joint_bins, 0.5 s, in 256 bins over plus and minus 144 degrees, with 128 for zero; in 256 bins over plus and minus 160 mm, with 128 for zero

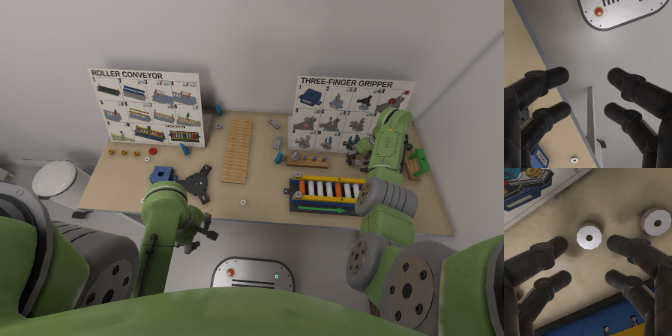R joints 22 19 36 32 147 106 -116, 562 -391 35, 0 0 -100, -50 -87 0, 33, tips 19 -25 146, 18 25 147, -18 24 146, -18 -25 147. L joints -8 -65 50 127 60 -147 47, 216 179 150, 0 0 -100, -94 35 0, 33, tips 19 24 146, 18 -25 146, -18 -24 146, -18 24 147. Torso joints 755. Base. Camera 97 4 803, 47 4 -88, 8 -100 0

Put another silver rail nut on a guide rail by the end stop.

128 129 125 127 129 125 129 66 128 128 128 128 128 128 128 128 128 128 128 128 128 128 128 128 128 128 128 68 128 128 128 128 128 128 128 128 128 128 128 128 128 128 128 128
